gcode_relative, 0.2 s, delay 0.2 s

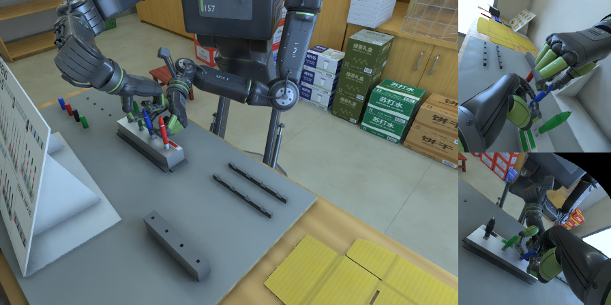R 465 -79 943, -4 3 -100, -92 40 4, 3, tips 18 31 106, 19 55 109, 6 43 74, -10 40 66, -22 39 59. L 470 -84 898, 78 -48 -39, -52 -85 0, 1, tips 18 -35 106, 19 -56 108, 7 -45 62, -11 -43 56, -22 -41 51. Base. Camera 981 314 1361, -71 -26 -66, -32 95 -3

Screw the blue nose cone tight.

T1 G91 G1 X0.8 Y-1.3 Z0.0 A-0.8 B0.3 C-20.0 S0.0
T1 M100 (thumb) 0.5 1.1 -0.1
T1 M100 (middle) 0.1 0.1 -1.8
T1 M100 (ring) 0.0 0.1 -1.8
T1 M100 (little) 0.5 -0.2 -1.3
T2 G91 G1 X-0.2 Y-0.6 Z0.0 A0.0 B0.0 C0.0 S0.4
